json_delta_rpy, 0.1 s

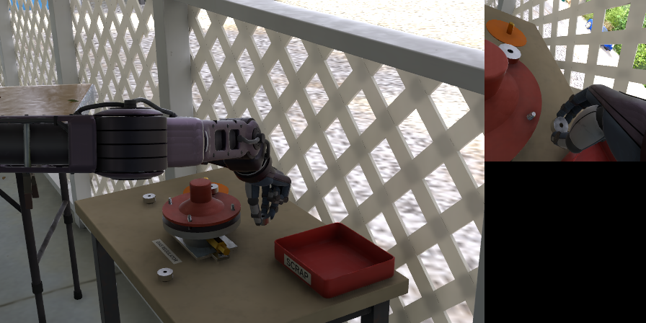R 570 -349 58, 0 0 -100, 98 19 0, 19, tips 13 23 104, 20 55 105, 6 54 105, -8 36 47, -18 35 43. Base. Camera -300 -1114 613, 68 64 -36, 67 -74 -3

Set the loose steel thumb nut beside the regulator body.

{"arm": {"position": {"x": -0.6, "y": -0.3, "z": -7.2}, "rotation": {"roll": 0.0, "pitch": 0.0, "yaw": -0.4}, "grip": 0.05}}
